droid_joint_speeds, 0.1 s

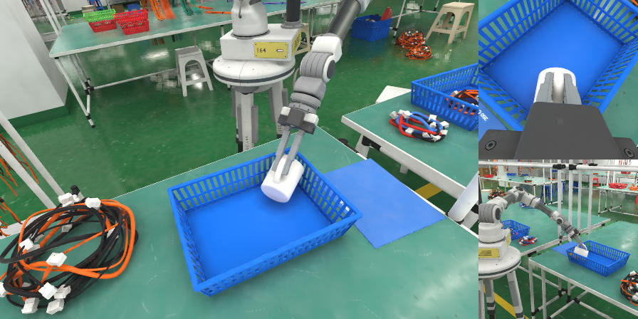R joints -78 80 -61 100 89 18 -12, 569 240 113, 64 -19 -74, -20 -98 7, 14. Torso joints 367. Camera 1003 325 510, -71 -31 -64, -33 94 -8

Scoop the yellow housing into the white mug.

[0.14, -0.04, -0.14, -0.14, -0.43, 0.55, 0.64, 1.00, 0.000]
